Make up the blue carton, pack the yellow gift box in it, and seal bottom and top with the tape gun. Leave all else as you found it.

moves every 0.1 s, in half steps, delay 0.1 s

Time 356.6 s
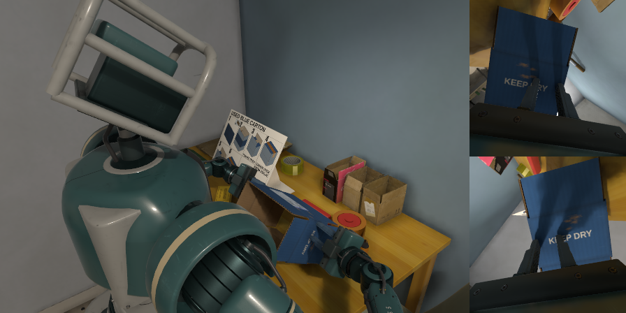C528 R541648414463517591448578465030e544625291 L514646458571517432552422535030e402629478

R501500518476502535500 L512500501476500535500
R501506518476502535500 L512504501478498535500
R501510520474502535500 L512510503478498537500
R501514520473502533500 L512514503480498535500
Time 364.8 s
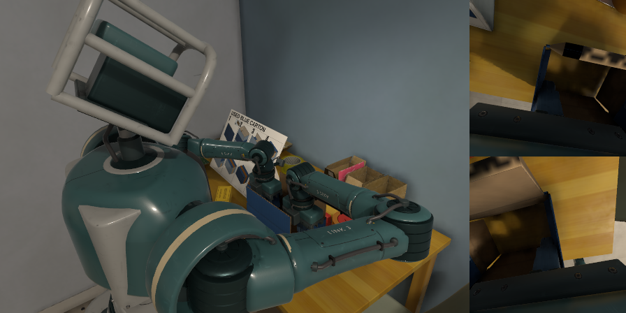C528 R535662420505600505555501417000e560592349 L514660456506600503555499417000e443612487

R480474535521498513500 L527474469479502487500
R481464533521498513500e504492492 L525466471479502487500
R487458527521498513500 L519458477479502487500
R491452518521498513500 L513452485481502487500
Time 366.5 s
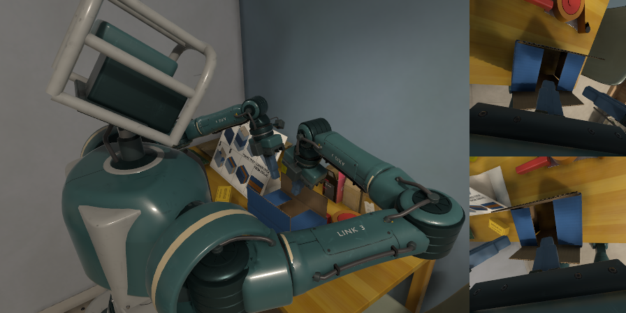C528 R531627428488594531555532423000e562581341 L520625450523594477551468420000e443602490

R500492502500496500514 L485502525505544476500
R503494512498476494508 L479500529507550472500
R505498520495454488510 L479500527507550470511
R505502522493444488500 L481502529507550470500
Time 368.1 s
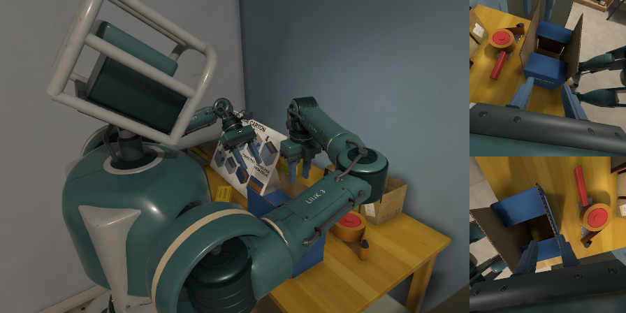C528 R536627446498600501588502547036e549577370 L503626470538574445418500443050e411607491

R502500504500490496500
hold
hold
R508524502
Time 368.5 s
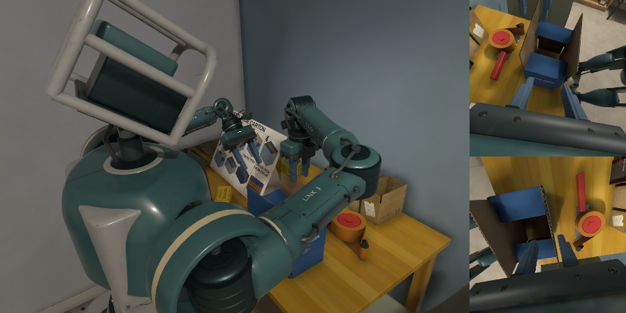C528 R537627447500600500583500555036e547577372 L503626470538574445418500443050e411607491

R514550503
R510558502
R504556502
R502556500
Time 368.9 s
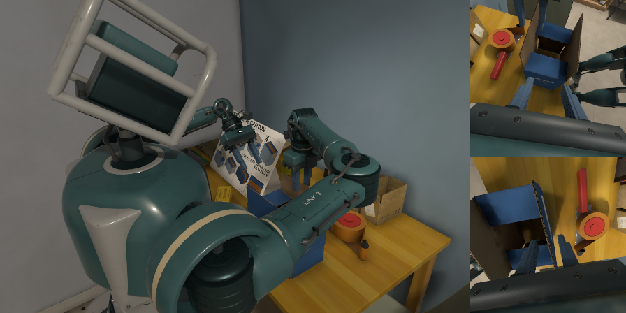C528 R539639447500600500583500555036e547583372 L503626470538574445418500443050e411607491

R500558500
R500556500
R500550500
R502530500
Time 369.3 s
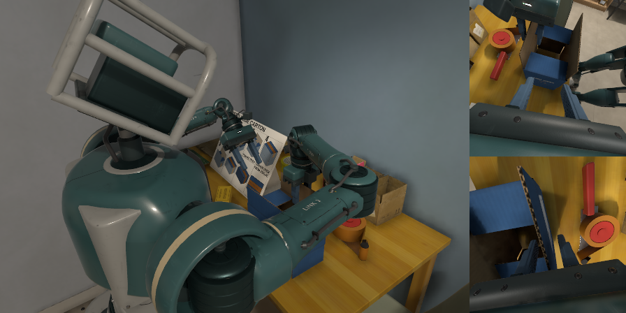C528 R539651447500600500583500555036e547589373 L503626470538574445418500443050e411607491

R500510502
hold
R500500500500500500464
hold
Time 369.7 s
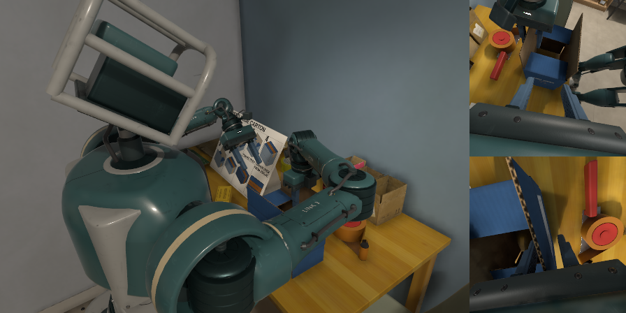C528 R539652447500600500583500555033e546590373 L503626470538574445418500443050e411607491

hold
hold
hold
hold
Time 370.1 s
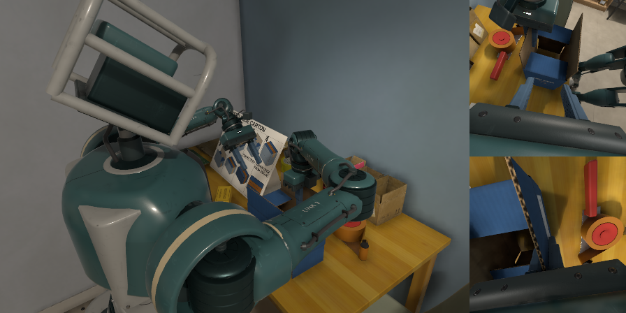C528 R539652447500600500583500555003e547590373 L503626470538574445418500443050e411607491

hold
hold
R500494500
R500488498500502500500
R504488490500516500500
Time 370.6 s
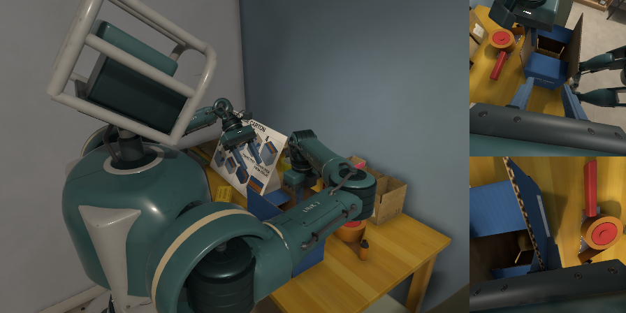C528 R539652447500600500583500555003e547589373 L503626470538574445418500443050e411607491

R507494482500530502500
R509498478500536502500
R509498478500536500500
R507498478498536500500
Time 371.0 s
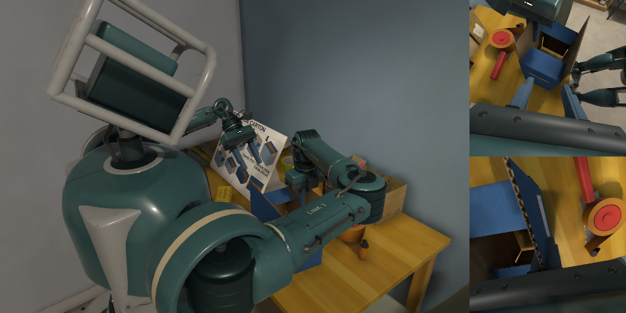C528 R541650443500600500595500532003e550588368 L503626470538574445418500443050e411607491

R505500476498536502500
R503500476500536502500
R503500476500536500500
R501500474500536500500
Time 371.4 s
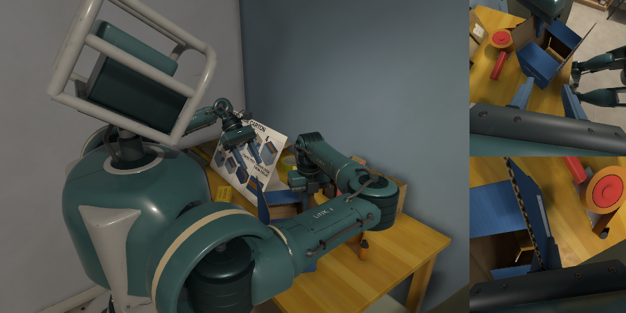C528 R542650437500600500600500504003e553588363 L503626470538574445418500443050e411607491

R499500474500536500500
R497500476500536502500
R497500476498536502500
R495500476498536500500
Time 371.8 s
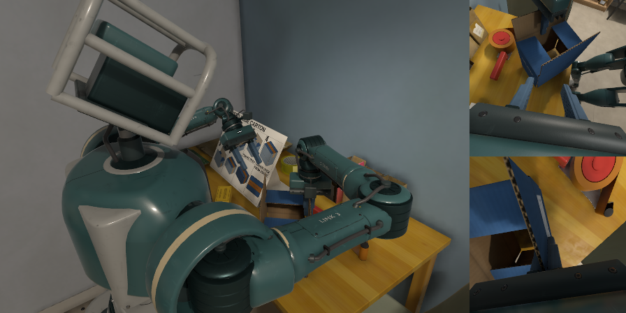C528 R541650432500600500597500476003e556588358 L503626470538574445418500443050e411607491

R493500476500536500500
R491498476500536500500
R491500476500536502500
R489500478500536502500e507496484
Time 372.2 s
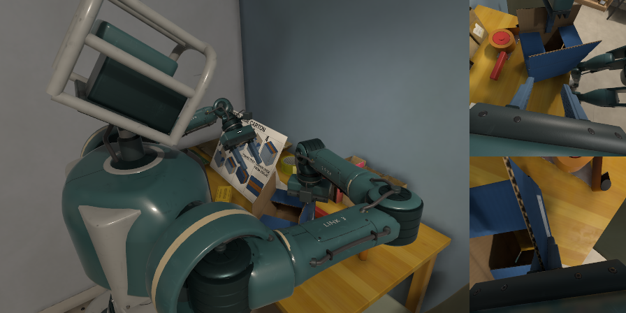C528 R539650427500600500589500453003e558588355 L503626470538574445418500443050e411607491

R489500480500538502500e505494488
R487500481500538500500
R485500481498536500500
R485500481498536500500
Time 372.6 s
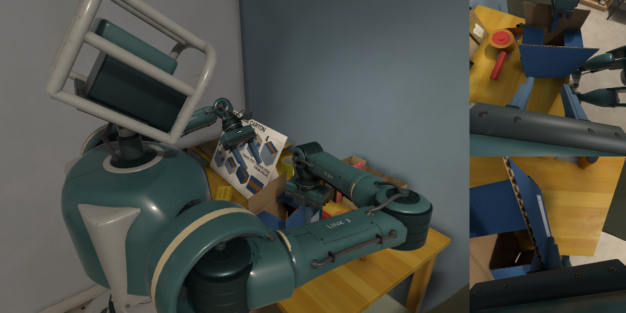C528 R536650422500600500569500428003e559588351 L503626470538574445418500443050e411606491

R485500485500534502500
R490508490500520502500 L500500500
R496514496500506500533
R500512500
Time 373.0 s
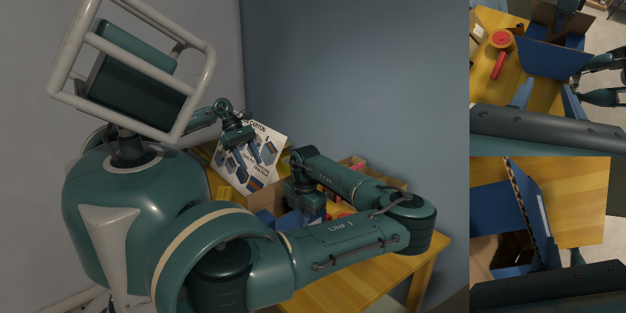C528 R534651420500600500557500418003e560588349 L503626470538574445418500443050e411606491

hold
hold
hold
hold
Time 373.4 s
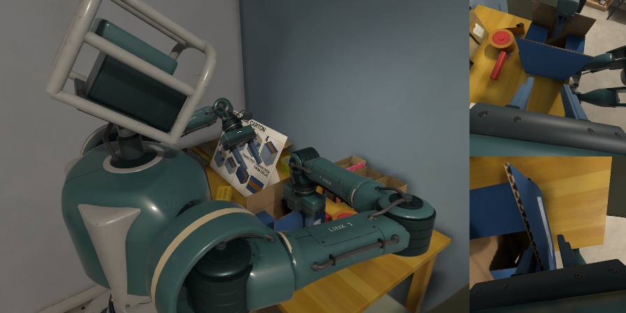C528 R534652420500600500557500418036e560589350 L503626470538574445418500443050e411606491

R500494500
R500468500
R500442500
R498430498
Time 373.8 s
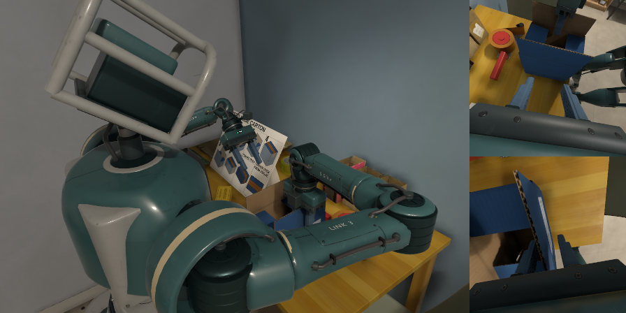C528 R534646420500600500557500418036e560586349 L503626470538574445418500443050e411606491

R498428498
R500428500
R500434500
R500460500
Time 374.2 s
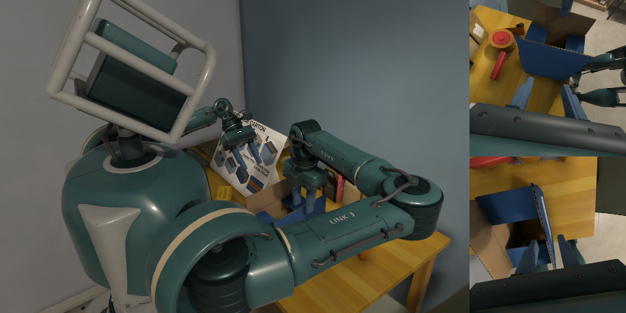C528 R534630420500600500557500418036e560578349 L503626470538574445418500443050e411606491

R500488500
hold
hold
R504498498512480497506 L513512481
R510498494524458495505 L526526461
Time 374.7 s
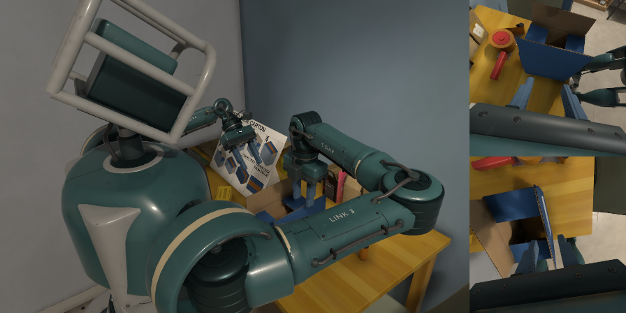C528 R534629420500600501558501419036e560578347 L503626470538574445418500443050e411607491

R512498491526450495500 L532530451
R510498492526450495500 L530530455
R508498494528450495500 L530530457
R508496492528450495504 L528526459
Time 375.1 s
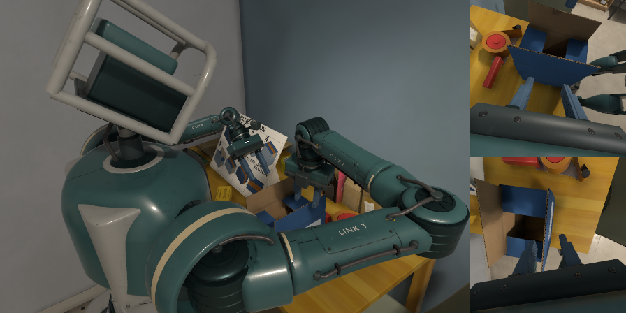C528 R536628418500598519582511443041e563580338 L509632461538574445418500443050e416611490

R508496490526450495500 L517516473
R508496492526450495506
R506496492526450495500
R506496490526450495500 L500500500
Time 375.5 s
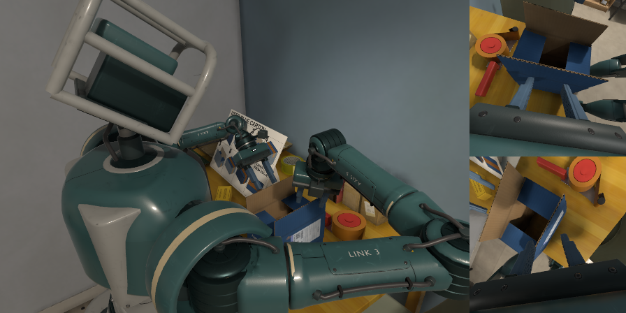C528 R538627417493592537597515481047e564585325 L513635455538574445418500443050e420613489

R506496490528450495500e496518446
R506498490528450495503
R504510492526452495500
R502524496526454495500
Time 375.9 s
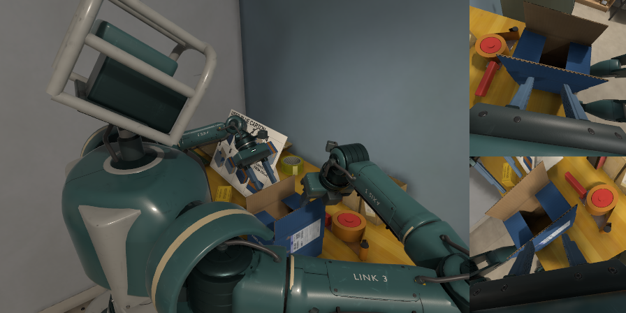C528 R539627414479584550597511521050e563590313 L513636455538574445418500443050e420614489

R498548498524456495500
R498560498522460495500
R498542500514476497500
R500514500504492498500
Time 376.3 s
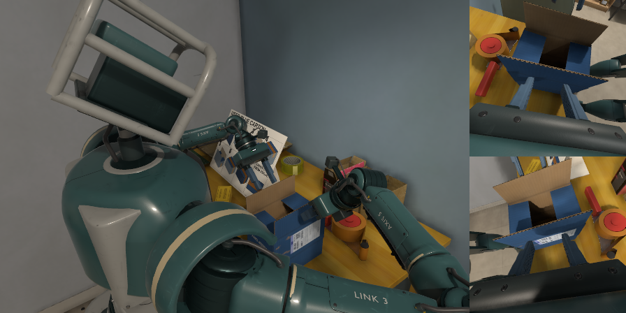C528 R539636413464575555585502553050e561599308 L513635455538574445418500443050e420614489

hold
hold
R483500513 L503500486500502500500
R469500523500502500500 L509500472
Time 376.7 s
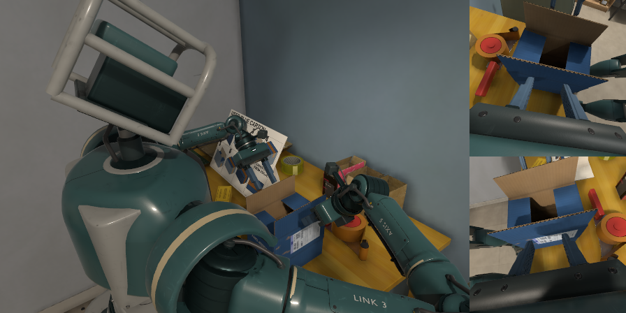C528 R539638413463574555583500556050e561600308 L513635455538574445418500443050e420614489

R471500525 L513500471500502500500
R481502523 L515502475
R485504523 L515504477
R485508523 L515508475
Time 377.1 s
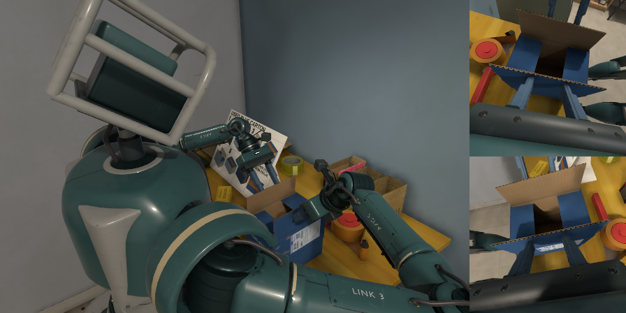C528 R533638419463574556583500556050e562601315 L516636449537575445417500444050e424615489

R485514525 L515514475
R483516525 L515516475
R481512529 L519512469
R478508535 L522508463
